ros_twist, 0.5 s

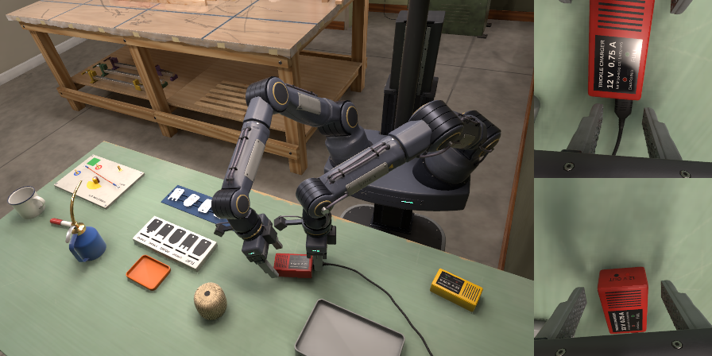R 575 -227 844, -9 35 -93, -97 -25 0, 80. L 536 -121 843, 1 0 -100, -97 -25 -1, 42. Camera 1081 78 1667, -64 -37 -67, -39 91 -13

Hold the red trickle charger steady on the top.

right_twist: {linear: {x: 0.020, y: -0.080, z: 0.146}, angular: {x: 0.00, y: 0.00, z: 0.00}}
right_gripper: {position: 0.080}
left_twist: {linear: {x: -0.019, y: 0.074, z: 0.143}, angular: {x: 0.00, y: 0.00, z: 0.00}}
left_gripper: {position: 0.042}
